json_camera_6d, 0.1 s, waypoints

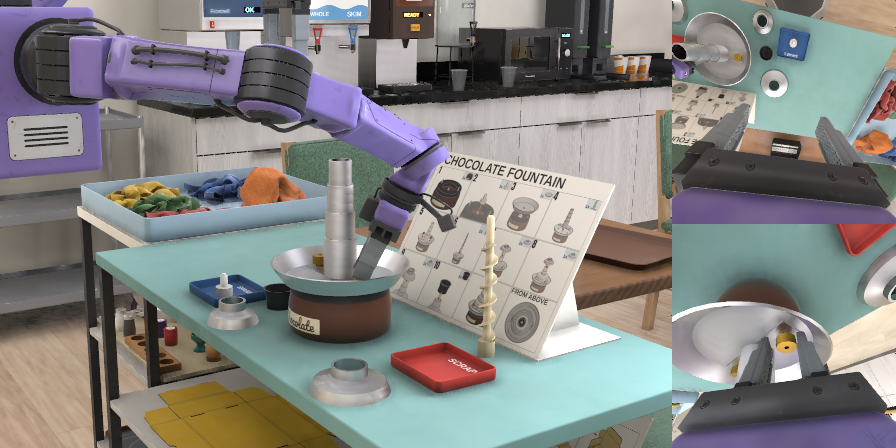R 45 73 1517, -42 87 24, -8 23 -97, 36. L -92 -324 1720, 0 97 23, -53 -19 83, 94. Base. Camera 537, 0 -97 -23
{"right": {"position": [0.045, 0.073, 1.517], "rotation": [0.903, 0.428, 0.029, -0.077, 0.228, -0.971], "gripper": 0.036}, "left": {"position": [-0.092, -0.324, 1.720], "rotation": [-0.849, 0.120, -0.515, -0.529, -0.192, 0.827], "gripper": 0.094}, "base": [0.000, 0.000, 0.000]}

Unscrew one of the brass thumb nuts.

{"right": {"position": [0.043, 0.075, 1.515], "rotation": [0.748, 0.529, -0.401, -0.565, 0.189, -0.803], "gripper": 0.036}, "left": {"position": [-0.093, -0.323, 1.718], "rotation": [-0.849, 0.121, -0.515, -0.529, -0.192, 0.827], "gripper": 0.094}, "base": [0.000, 0.000, 0.000]}
